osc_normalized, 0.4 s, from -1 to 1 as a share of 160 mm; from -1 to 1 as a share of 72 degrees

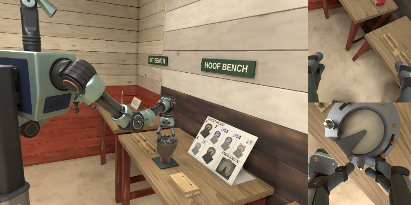R 607 -355 181, 0 0 -100, 36 -93 0, 18, tips 0 -18 145, 12 17 147, -12 17 146. L 545 235 280, 67 -1 -75, 27 -93 25, 126, tips 0 75 145, 12 -74 147, -12 -74 147. Base. Camera -456 -837 675, 86 46 -22, 48 -87 4

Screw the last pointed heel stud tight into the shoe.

[-0.007, -0.013, -0.002, 0.004, -0.001, 0.640, 0.71, 0.000, 0.000, 0.000, 0.000, 0.000, 0.000, 0.000, 0.000, 0.000, 0.000, 0.000, 0.000, 0.000, 0.000, 0.000, -1.00, 0.000, 0.000, 0.000, 0.000, 0.000, 0.000, 0.000, 0.000, 0.000, 0.000, 0.000, 0.000]
